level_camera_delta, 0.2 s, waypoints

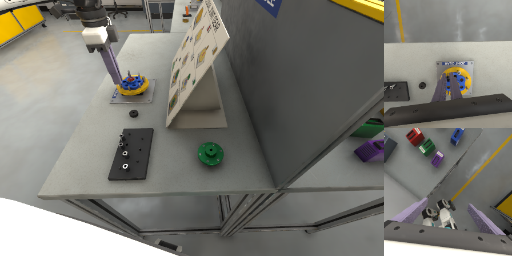R 391 156 63, 0 100 0, 57 0 -82, 128. L -256 314 492, 0 100 0, -16 0 99, 11. Base. Head 15 49. Camera 386, 0 76 65, 100 0 0

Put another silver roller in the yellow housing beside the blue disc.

R500500500499499501500 L500509500501501500489 B499500500 E500499
